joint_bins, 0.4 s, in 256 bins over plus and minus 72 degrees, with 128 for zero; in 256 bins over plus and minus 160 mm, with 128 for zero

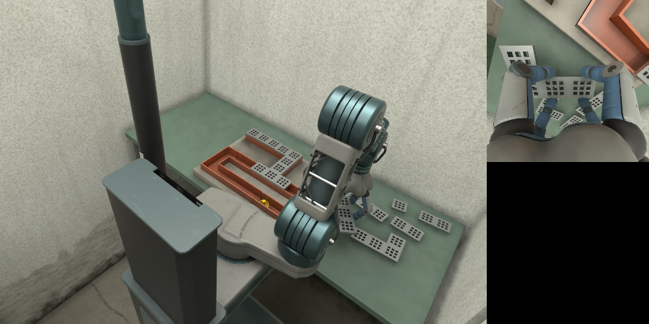R joints 77 -80 6 129 1 45 12, 388 -151 96, 0 -1 -100, 99 -17 0, 67, tips 0 -43 157, 44 0 157, 0 43 157, -44 0 157. Torso joints 566. Base. Camera -361 -329 857, 59 47 -66, 66 -75 6

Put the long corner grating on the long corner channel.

105 126 134 120 127 130 199 83 128 125 128 133 128 129 128 133 130 123 128 129 128 128 128 128
